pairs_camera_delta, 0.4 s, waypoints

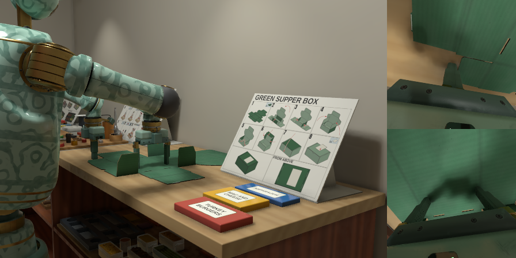R -148 123 1439, 0 99 13, 81 -8 58, 109. L -390 107 1575, 0 99 14, 58 11 -81, 0. Base. Camera 327, 0 -99 -13

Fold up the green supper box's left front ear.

R: position x=-1 y=+9 z=+1 rotation rx=-0.1 ry=-0.2 rz=+0.2 grip=+1 | L: position x=+6 y=+3 z=-9 rotation rx=-0.6 ry=-0.3 rz=-0.4 grip=+1 | base forward=+0 left=+0 turn_left=+0.0
